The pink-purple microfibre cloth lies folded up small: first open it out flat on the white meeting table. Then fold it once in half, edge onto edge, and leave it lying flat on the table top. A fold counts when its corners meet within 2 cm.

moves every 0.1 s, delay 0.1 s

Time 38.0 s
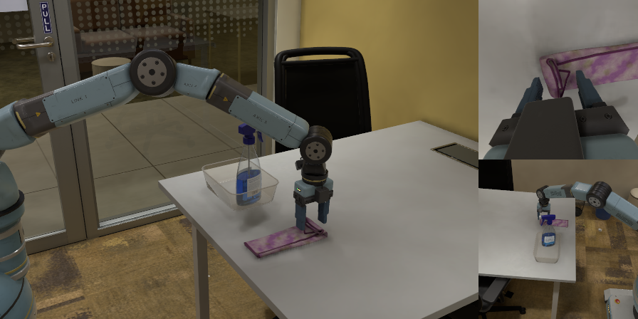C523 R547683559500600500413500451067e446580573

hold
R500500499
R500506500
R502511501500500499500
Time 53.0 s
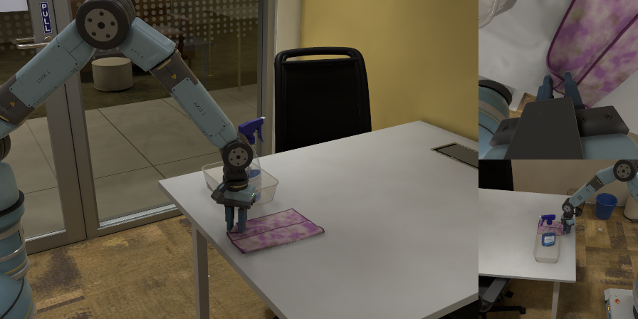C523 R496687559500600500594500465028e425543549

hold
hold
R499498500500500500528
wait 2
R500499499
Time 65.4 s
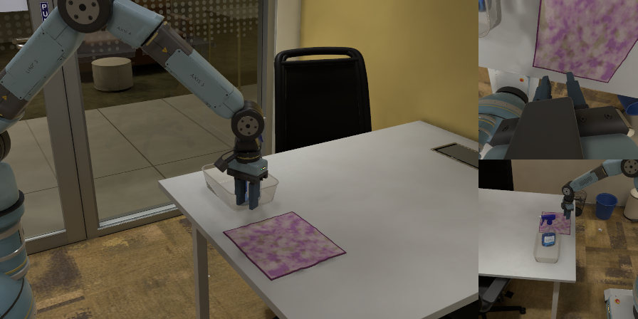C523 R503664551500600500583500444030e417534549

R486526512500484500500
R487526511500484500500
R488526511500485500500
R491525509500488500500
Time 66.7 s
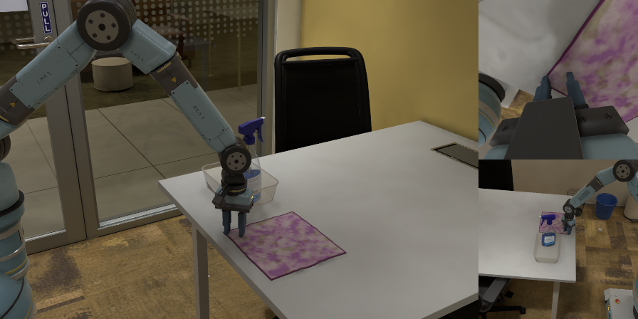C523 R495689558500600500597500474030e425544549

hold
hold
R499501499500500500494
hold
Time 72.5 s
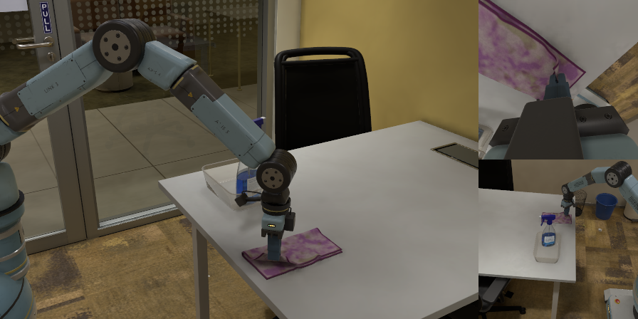C523 R520683520500600500477499403003e435557545

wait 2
R497502499501501499500
R495505498501502499500
R495506498500503500500
R495505499500503501525
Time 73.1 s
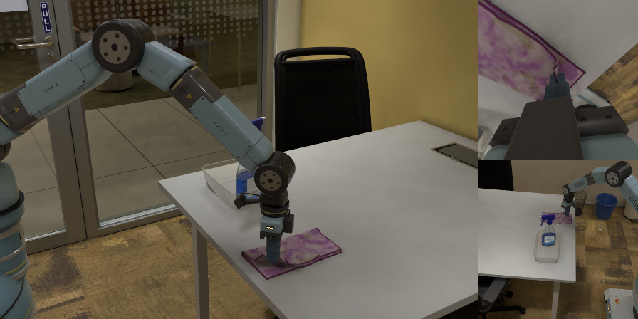C523 R519685520500600500475500403003e435557545

R497503499
hold
R499499500
hold
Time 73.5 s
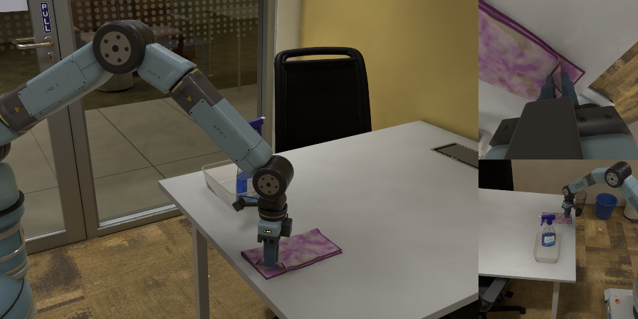C523 R518686520500600500473500404025e435558545

hold
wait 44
R500498500500500499528
hold
hold
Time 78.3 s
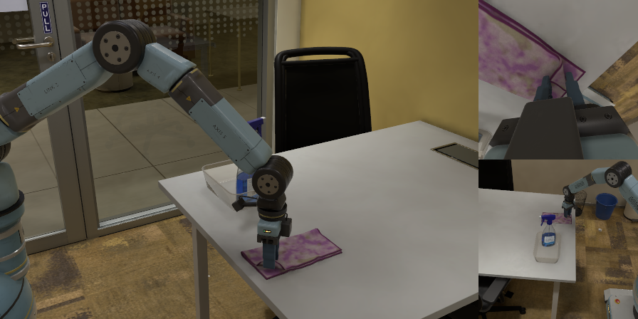C523 R518686520500600500473500404030e435558545

hold
hold
hold
R499499498
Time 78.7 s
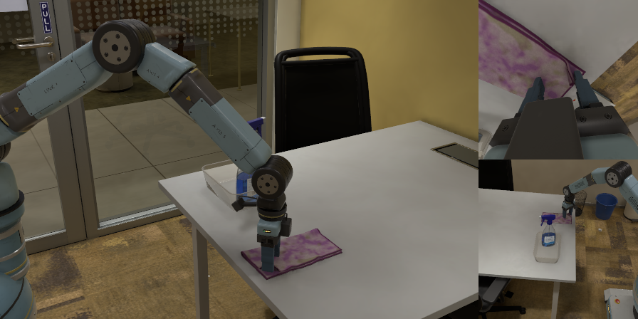C523 R518686520500600500473500404056e435557545

R498502494
R496504487
R493503477
R491500469
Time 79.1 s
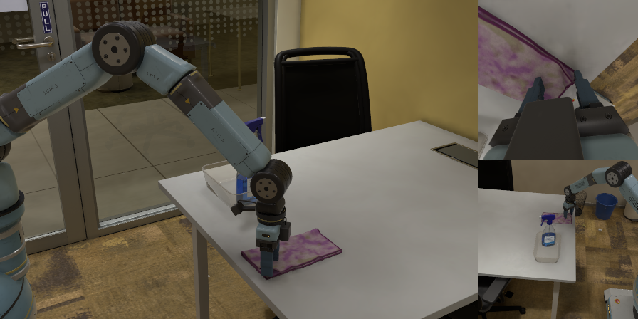C523 R517688516500600500473500404056e435558543

R489498464
R489495465
R491483471
R495469481500499500538
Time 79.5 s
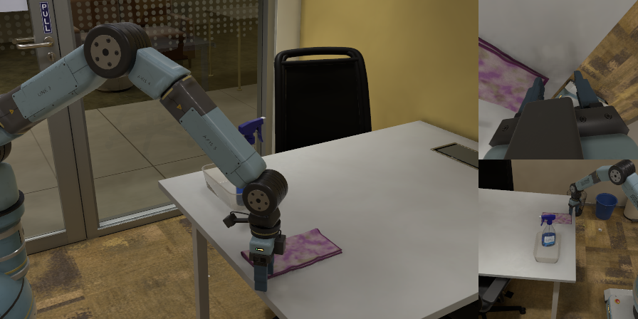C523 R513687502500600500473500404056e433558535

R500460493499496500500
R503458502499493501500
R506461508500488500500
R508465510500484500500
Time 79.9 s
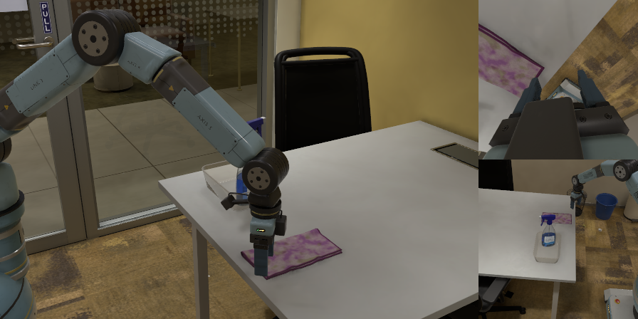C523 R513671499500600500481500402073e428551534

R510467512500483500500
R510467512500483500500
R509467512500483500500
R510467512500483500500
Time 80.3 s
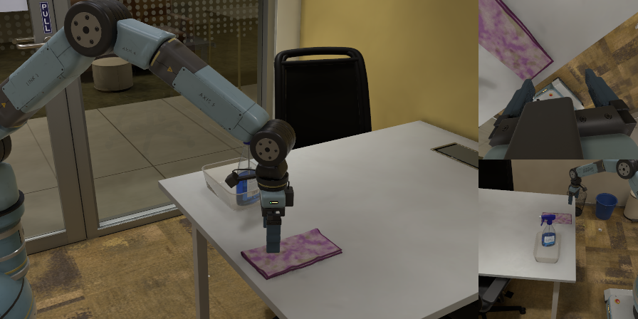C523 R517657504500600500506500400094e425546535

R510469512500483500500
R509470510500485500500
R506477508500489500500
R504484506500492500500
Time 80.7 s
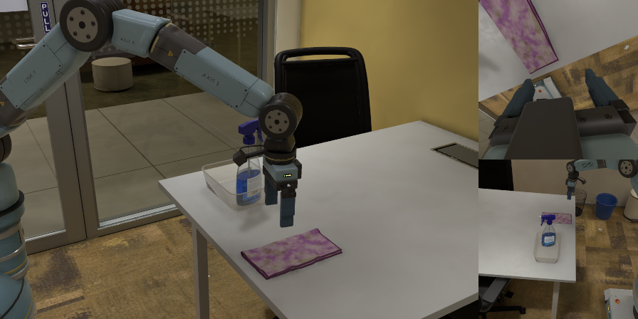C523 R521645509500600500529499404094e422543536

hold
hold
hold
hold
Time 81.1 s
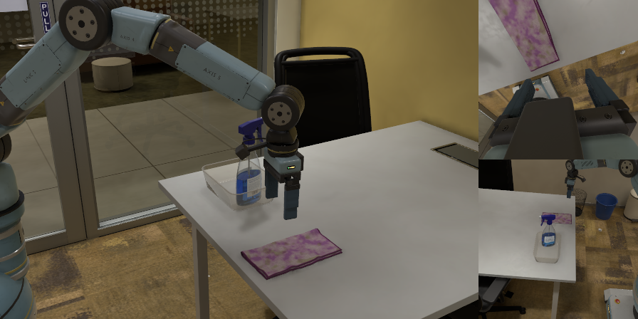C523 R522642510500600500534499406094e422542536

hold
hold
hold
hold
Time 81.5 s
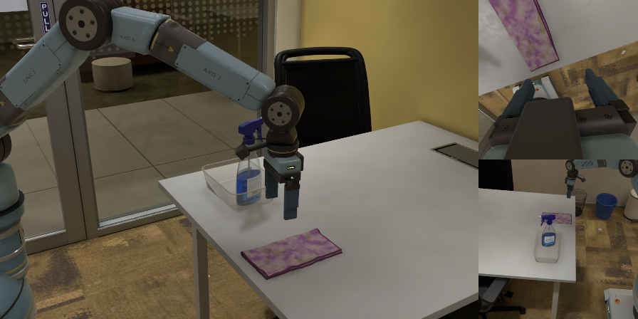C523 R522642510500600500534499406094e422542536

hold
hold
hold
hold
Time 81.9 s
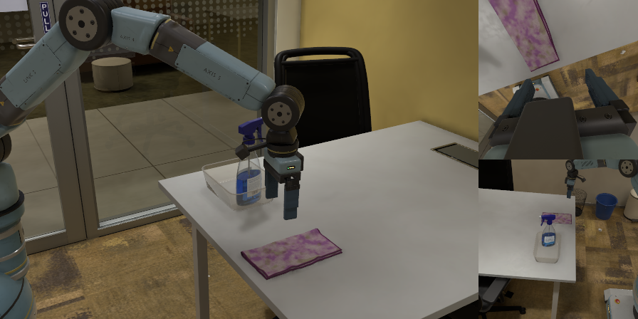C523 R522642510500600500534499406094e422542536

done
